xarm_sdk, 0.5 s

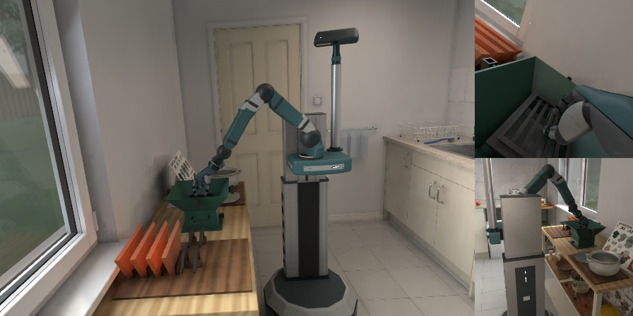R 195 -582 159, 16 -5 -99, -1 -100 5, 14, tips 14 33 124, 14 77 125, 7 45 63. Base. Camera 1615 -389 668, -97 0 -23, 1 100 -6
arm.set_servo_cartesian([195.3, -581.5, 159.4, 177.2, -9.2, 0.0])
arm.set_gripper_position(120)
arm.move_thumb(14.2, 32.7, 124.1)
arm.move_index(14.2, 77.3, 125.2)
arm.move_middle(6.6, 45.3, 62.5)
base.move(0.0, 0.0, 0.0)

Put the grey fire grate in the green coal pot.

arm.set_servo_cartesian([195.6, -580.9, 141.3, 177.6, -9.0, -0.1])
arm.set_gripper_position(0)
arm.move_thumb(15.7, 46.2, 119.6)
arm.move_index(16.2, 63.8, 122.7)
arm.move_middle(6.6, 45.3, 62.4)
base.move(-0.1, 0.0, 0.0)
